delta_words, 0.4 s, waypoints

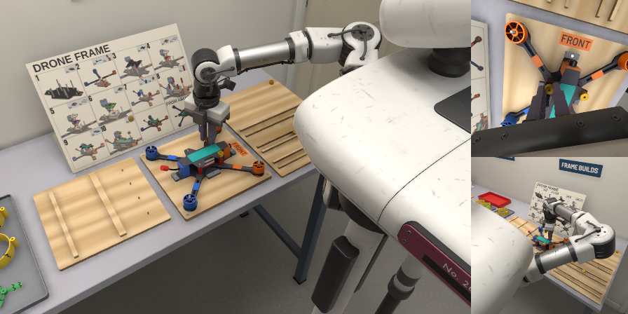R -59 726 815, -1 100 0, 88 1 -48, 14. Base. Camera 800, 2 70 71, 100 -2 0

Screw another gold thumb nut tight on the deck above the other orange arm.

R right 1 away 1 cw 7 open 15 B500500500
